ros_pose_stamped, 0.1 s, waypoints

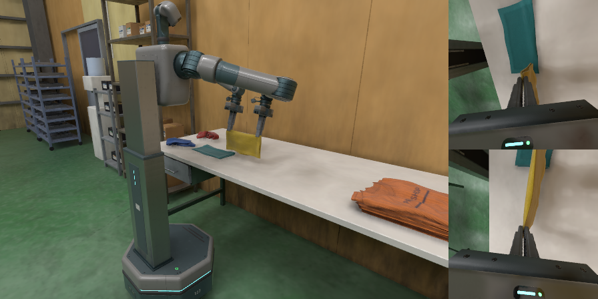R 444 -339 976, -29 0 -96, 96 0 -29, 4. L 442 -102 974, -29 1 -96, 96 0 -29, 5. Base. Camera -738 -1289 1356, 66 69 -30, 72 -69 -1
right_pose: {position: {x: 0.4440, y: -0.3392, z: 0.9764}, orientation: {x: -0.699, y: -0.700, z: 0.103, w: 0.104}}
right_gripper: {position: 0.0043}
left_pose: {position: {x: 0.4418, y: -0.1023, z: 0.9743}, orientation: {x: -0.701, y: -0.698, z: 0.102, w: 0.105}}
left_gripper: {position: 0.0046}
base: {forward: 0.0000, left: 0.0000, turn_left: 0.000}

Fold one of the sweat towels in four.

right_pose: {position: {x: 0.3869, y: -0.3738, z: 0.9765}, orientation: {x: -0.699, y: -0.701, z: 0.101, w: 0.098}}
right_gripper: {position: 0.0000}
left_pose: {position: {x: 0.3847, y: -0.1372, z: 0.9747}, orientation: {x: -0.701, y: -0.698, z: 0.102, w: 0.105}}
left_gripper: {position: 0.0040}
base: {forward: 0.0001, left: 0.0003, turn_left: 0.000}
